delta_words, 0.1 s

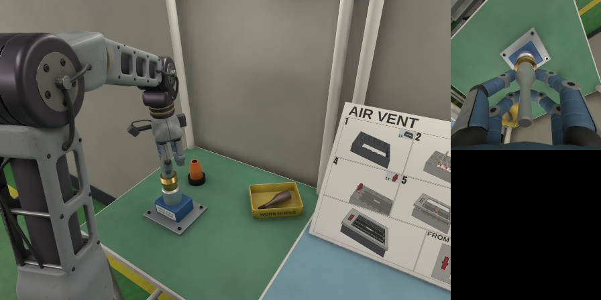R -172 506 709, 1 100 0, -37 0 93, 26, tips 19 -21 146, 18 21 146, -18 6 141, -18 -6 141. Camera 684, -3 55 83, 100 6 0

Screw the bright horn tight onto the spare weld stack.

R right 1 near 10 cw 31 close 15t500519492i500473488m500489495r500511495
